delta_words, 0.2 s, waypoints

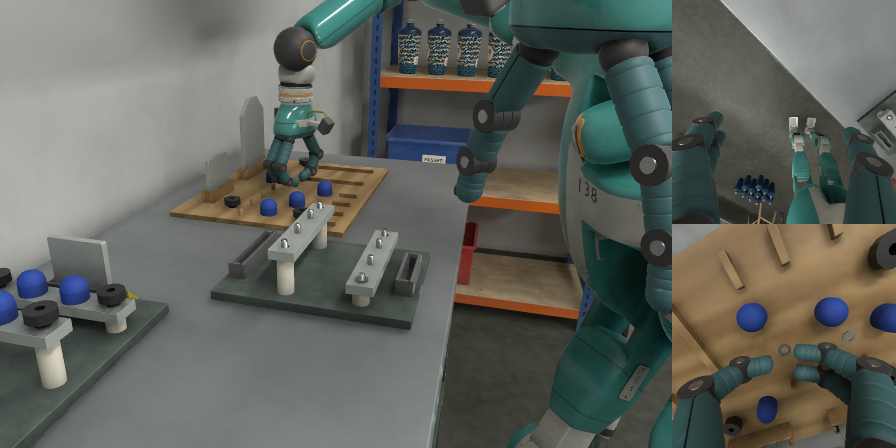R -68 301 972, 0 100 1, -61 0 -79, 19, tips 0 -19 130, 12 17 131, -12 17 130. L 121 104 280, 0 100 0, -42 0 91, 126, tips 0 75 145, 12 -74 147, -12 -74 147. Base. Camera 1180, 1 36 93, 100 -2 0

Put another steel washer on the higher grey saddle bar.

R down 6 away 1 tipaway 0 close 1t500500500i500500500m500499500 L right 0 B500500500
